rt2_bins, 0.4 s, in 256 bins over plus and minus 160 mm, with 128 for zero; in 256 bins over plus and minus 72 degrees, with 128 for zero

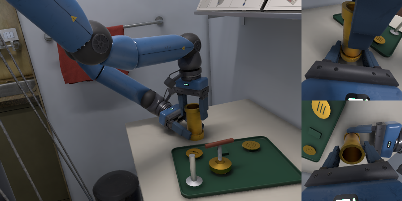R 551 32 887, 1 1 -100, -57 82 0, 67. L 548 35 823, 50 -80 -34, -85 -53 0, 59. Base. Camera 290 -717 1245, 15 92 -35, 97 -21 -13

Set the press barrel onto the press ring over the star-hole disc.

0 128 128 128 128 129 213 73 128 128 128 128 128 128 122 128 128 128
